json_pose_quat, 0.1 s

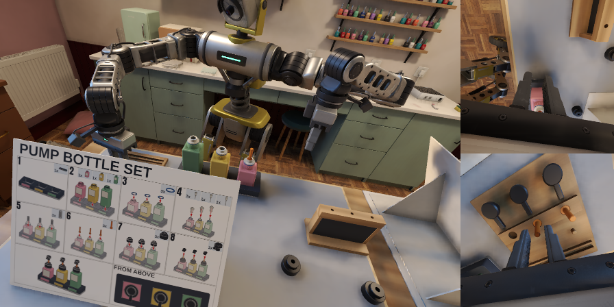R 545 -121 83, 0 0 -100, 7 -100 0, 23. L 300 360 223, 0 0 -100, 100 7 0, 18. Base. Camera 837 343 533, -73 -30 -62, -45 88 11
{"right": {"position": [0.545, -0.121, 0.083], "rotation": [0.000, -0.999, -0.034, 0.001], "gripper": 0.023}, "left": {"position": [0.300, 0.360, 0.223], "rotation": [0.001, -0.681, -0.733, 0.000], "gripper": 0.018}, "base": [0.000, 0.000, 0.000]}

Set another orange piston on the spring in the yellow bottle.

{"right": {"position": [0.545, -0.121, 0.072], "rotation": [0.001, -0.999, -0.034, 0.001]}}
